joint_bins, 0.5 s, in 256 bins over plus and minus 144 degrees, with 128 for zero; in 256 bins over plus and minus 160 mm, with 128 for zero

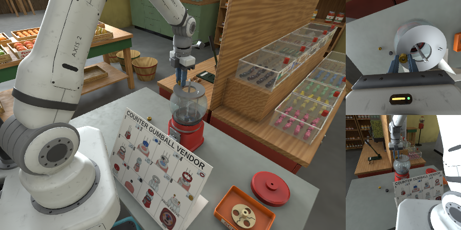R joints -31 30 99 0 51 21, 530 278 329, 0 0 -100, 17 -99 0, 23. Torso joints 599. Base. Camera 191 -361 722, 34 70 -63, 91 -42 2

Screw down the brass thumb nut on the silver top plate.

128 128 128 128 128 185 1 128 128 128 128
